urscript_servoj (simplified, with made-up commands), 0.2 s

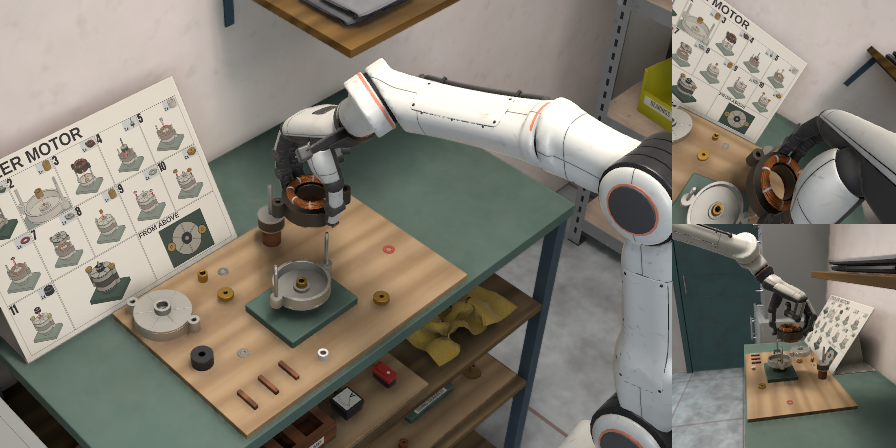R joints 5 6 102 -23 43 7, 671 -65 203, 0 -1 -100, 96 -29 0, 84, tips 21 13 177, 34 119 178, 9 118 178, -15 60 79, -31 59 72. Torso joints 411. Camera -165 944 1325, 46 -59 -67, -78 -63 2
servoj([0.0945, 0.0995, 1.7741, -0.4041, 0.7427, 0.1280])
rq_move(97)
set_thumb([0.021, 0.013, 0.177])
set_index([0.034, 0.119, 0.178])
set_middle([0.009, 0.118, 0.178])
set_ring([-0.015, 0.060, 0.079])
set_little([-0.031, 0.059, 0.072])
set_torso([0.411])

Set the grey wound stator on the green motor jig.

servoj([0.1057, 0.0762, 1.7902, -0.2223, 0.7281, -0.1387])
rq_move(124)
set_thumb([0.022, 0.039, 0.174])
set_index([0.032, 0.105, 0.177])
set_middle([0.009, 0.105, 0.176])
set_ring([-0.015, 0.061, 0.079])
